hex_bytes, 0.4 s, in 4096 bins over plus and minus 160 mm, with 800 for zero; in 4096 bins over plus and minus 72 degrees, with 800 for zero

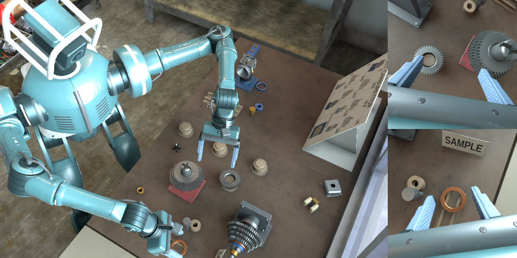R -43 1119 434, 51 86 0, -1 0 -100, 65. L 75 1059 689, -12 87 -48, -97 0 23, 97. Base. Camera 1172, 0 79 61, 100 0 0

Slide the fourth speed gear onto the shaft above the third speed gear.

8008008008008008006957A25CB9AF81C80A7DB1D8800800800
